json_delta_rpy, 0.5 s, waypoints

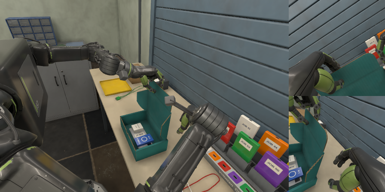R 545 -194 191, -8 34 -94, 78 60 15, 40, tips 15 20 124, 24 74 125, 6 74 125, -10 40 66, -22 40 60. L 531 -18 263, 48 -15 -86, -87 3 -49, 18, tips 16 -29 125, 24 -61 125, 6 -64 126, -10 -40 66, -22 -40 60. Base. Camera 235 -510 592, 36 76 -55, 91 -42 2

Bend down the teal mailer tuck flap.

{"right": {"position": {"x": -0.1, "y": 0.0, "z": 0.0}, "grip": 0.41, "thumb": {"thumb_x": -0.1, "thumb_y": -0.7, "thumb_z": 0.1}, "index": {"index_x": 0.0, "index_y": 0.1, "index_z": 0.0}, "middle": {"middle_x": -0.1, "middle_y": -0.7, "middle_z": 0.0}, "ring": {"ring_x": -0.1, "ring_y": 0.4, "ring_z": -0.5}, "little": {"little_x": 0.2, "little_y": 0.0, "little_z": 0.1}}, "left": {"position": {"x": -4.0, "y": 0.6, "z": -1.6}, "rotation": {"roll": -0.4, "pitch": -11.9, "yaw": 0.1}, "grip": 0.00, "thumb": {"thumb_x": -0.6, "thumb_y": -7.5, "thumb_z": 0.0}, "index": {"index_x": 0.1, "index_y": 8.9, "index_z": 0.1}, "middle": {"middle_x": 0.0, "middle_y": 11.6, "middle_z": 0.1}, "ring": {"ring_x": 0.0, "ring_y": 0.1, "ring_z": 0.7}, "little": {"little_x": 0.2, "little_y": 0.0, "little_z": 0.1}}, "base": {"forward": -0.2, "left": 0.2, "turn_left": 0.0}}
